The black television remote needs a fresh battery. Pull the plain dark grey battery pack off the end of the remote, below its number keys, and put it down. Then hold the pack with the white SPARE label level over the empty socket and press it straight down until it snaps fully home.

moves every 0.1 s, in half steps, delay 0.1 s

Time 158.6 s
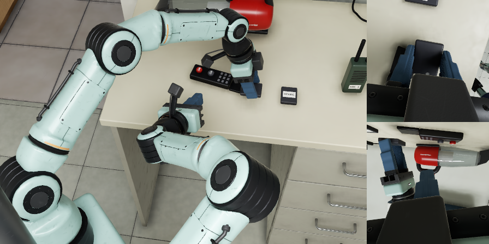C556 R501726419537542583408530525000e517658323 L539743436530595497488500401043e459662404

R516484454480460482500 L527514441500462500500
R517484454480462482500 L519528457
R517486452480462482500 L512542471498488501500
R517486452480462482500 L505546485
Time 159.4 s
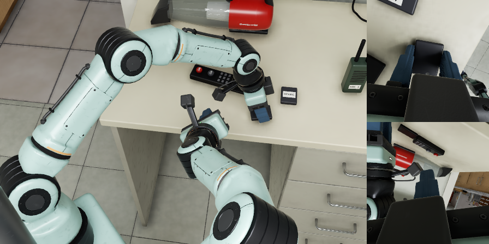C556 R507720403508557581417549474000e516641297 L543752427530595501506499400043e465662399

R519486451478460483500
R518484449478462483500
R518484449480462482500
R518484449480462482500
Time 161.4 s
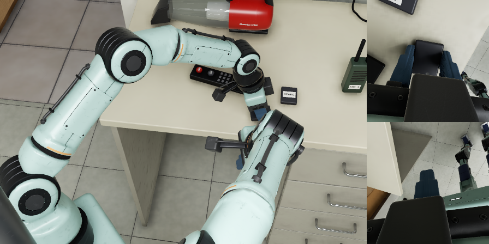C556 R522709363484594529511531406000e501629282 L543752427530595501505499400052e465662399

hold
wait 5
L499500498
hold
hold
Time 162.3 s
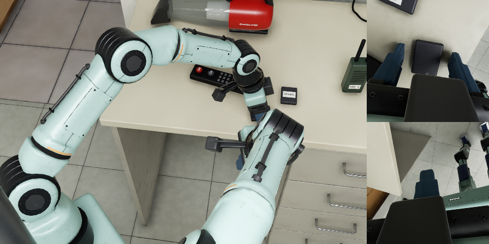C556 R522709363484594529511531406000e501629282 L543752426530595501505499400072e464662399

hold
L502480499
L505460502502496499500
L518448512507476495500
L528452521509452490500
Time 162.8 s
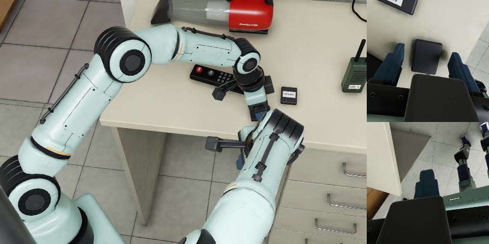C556 R522709363484594529511531406000e501629282 L543749426530595501506500400072e464660398

L539466531513434484500
L546478537515424483500
L549490540516420482500
L552496541516418482500
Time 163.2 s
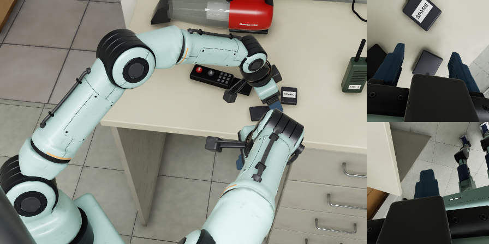C556 R522709363484594529511531406000e501629282 L550742432533592521545505411072e471658388

L547500539518418482500
L541502537518418480500
L538504534518420480500
L535506533516424482500
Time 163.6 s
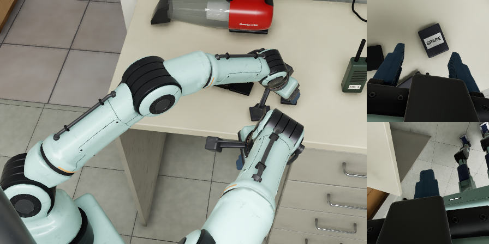C556 R522709363484594529511531406000e501629282 L558742439526585545582505443072e483668376

L530506524514440486500
L521506515511458489500
L510504509506476493500
hold
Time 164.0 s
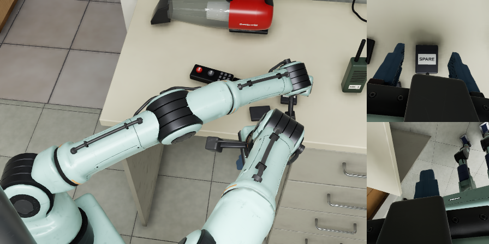C556 R522709363484594529511531406000e501629282 L563743443515580559597500475072e489683374

hold
hold
hold
L500510500500500500500
L500520500500498500500
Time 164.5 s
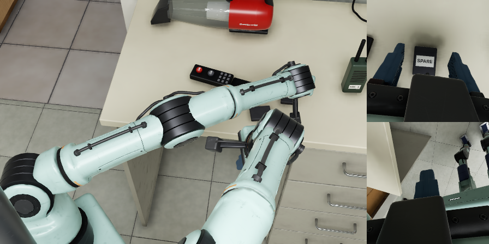C556 R522709363484594529511531406000e501629282 L563743443514579560597500478072e489684374

L500534500
L500536500500498500500
L500532500
L500522500
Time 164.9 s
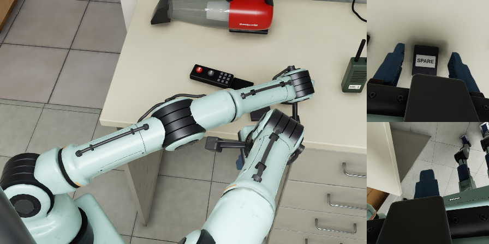C556 R522709363484594529511531406000e501629282 L563749443513579560598499479072e490687374

hold
L500506500
hold
L500502500500500500460
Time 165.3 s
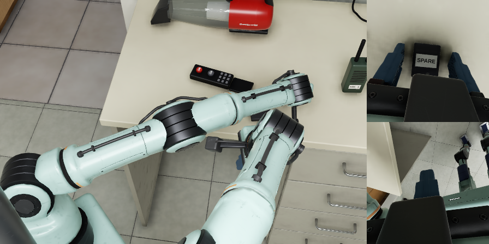C556 R522709363484594529511531406000e501629282 L563751443513579560598499479072e490688374

L500500500500500500460
L500500500500500500460
L500500500500500500490
L500500500500500500490
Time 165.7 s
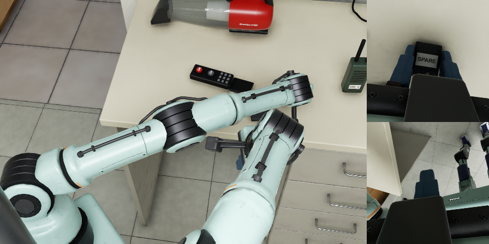C556 R522709363484594529511531406000e501629282 L563751443513579560598500479043e490688374

L500500500500500500490
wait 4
L500478500
L498458501500502500500
L492442506500514500500
L480446508500528500500
L469462513500550500500
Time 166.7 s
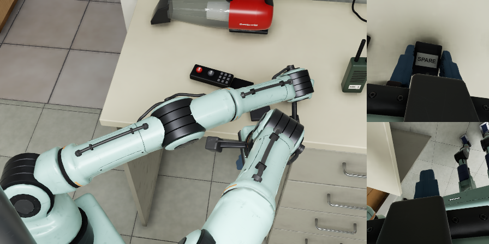C556 R522709363484594529511531406000e501629282 L563745444515579559597500477043e489684374

L458480513498568501500
L452494514498580501500
L448500511498586501500
L447500509500586500500
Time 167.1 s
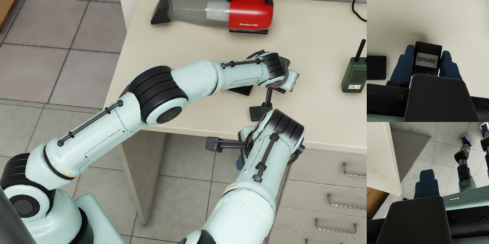C556 R522709363484594529511531406000e501629282 L555741446537579548579500439043e475660383

L446498510499586498500
L446496512499586498500e363506640
L443494513499586498500e370530626
L443494513499588498500e385550609
